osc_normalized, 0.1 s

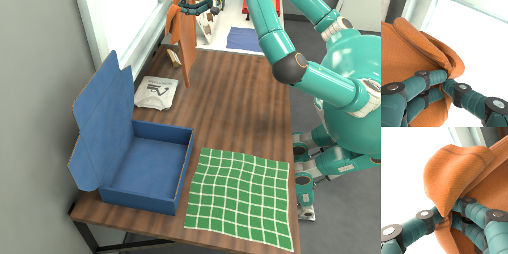R 729 -121 418, 90 1 -43, -39 40 -83, 0, tips 0 -8 143, 12 8 145, -12 8 144. L 725 121 428, 91 -1 -42, 39 40 83, 0, tips 0 6 142, 12 -6 144, -12 -6 144. Base. Camera 514 1051 825, 13 -68 -72, -98 -20 1

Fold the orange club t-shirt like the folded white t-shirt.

[0.025, 0.000, -0.024, 0.000, 0.000, 0.000, 1.00, 0.000, 0.000, 0.000, 0.000, 0.000, 0.000, 0.000, 0.000, 0.000, 0.022, 0.002, -0.019, 0.000, 0.000, 0.000, 1.00, 0.000, 0.000, 0.000, 0.000, 0.000, 0.000, 0.000, 0.000, 0.000, 0.000, 0.000, 0.000]
